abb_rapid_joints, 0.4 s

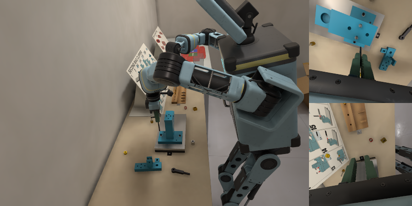R joints 99 72 -86 123 -90 92 -39, 368 -339 220, 0 -1 -100, -100 0 0, 21. L joints 128 7 -130 94 -58 56 73, 438 35 182, -5 0 -100, -11 99 0, 5. Torso joints 500. Base. Camera 243 966 851, 18 -84 -52, -98 -14 -11
T_ROB_R: MoveAbsJ [99.4,71.6,-85.8,122.9,-89.8,92.3,-38.6], vmax, fine, tool0;
T_ROB_R: g_MoveTo 20.7;
T_ROB_L: MoveAbsJ [128.2,6.9,-130.0,94.2,-58.2,56.3,73.3], vmax, fine, tool0;
T_ROB_L: g_MoveTo 4.7;
Set_torso [499.5];
Set_base [0.0,0.0,0.0];

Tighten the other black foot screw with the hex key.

T_ROB_R: MoveAbsJ [99.4,71.5,-85.8,122.9,-89.8,92.3,-38.5], vmax, fine, tool0;
T_ROB_L: MoveAbsJ [122.5,3.4,-129.2,89.8,-60.9,55.5,98.6], vmax, fine, tool0;
T_ROB_L: g_MoveTo 0.3;
Set_base [-0.1,0.2,0.0];
